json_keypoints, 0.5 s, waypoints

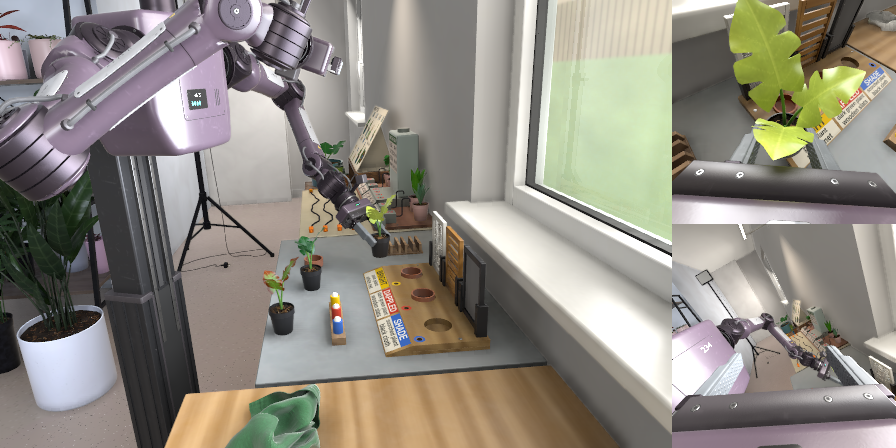R 404 -104 562, -21 97 -7, 91 17 -38, 110. L 444 275 102, 71 -31 -63, -40 -91 0, 55. Base. Camera 700 -907 522, -29 91 -30, 96 29 -5
{"right": {"points": [429.8, -220.8, 570.7, 345.0, -115.1, 586.7, 463.3, -92.6, 537.8]}, "left": {"points": [359.3, 313.2, 177.6, 429.4, 241.3, 102.0, 459.6, 309.5, 102.0]}, "base": [0.0, 0.0, 0.000]}

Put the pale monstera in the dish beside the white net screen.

{"right": {"points": [430.4, -221.5, 570.4, 345.5, -115.8, 586.5, 463.9, -93.3, 537.6]}, "left": {"points": [447.8, 276.0, 167.6, 515.3, 202.6, 91.7, 547.1, 267.3, 91.7]}}
